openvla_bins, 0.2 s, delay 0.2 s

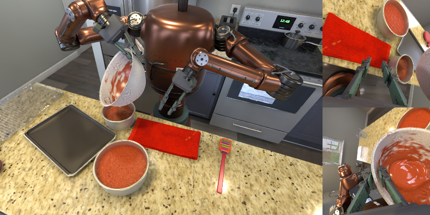R -91 -189 710, 64 76 11, -75 58 34, 18. L 25 2 827, -50 80 33, -86 -49 -14, 37. Camera 712, 4 -72 -70

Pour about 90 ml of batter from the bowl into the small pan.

129 121 128 135 141 113 1 128 128 128 128 128 128 69
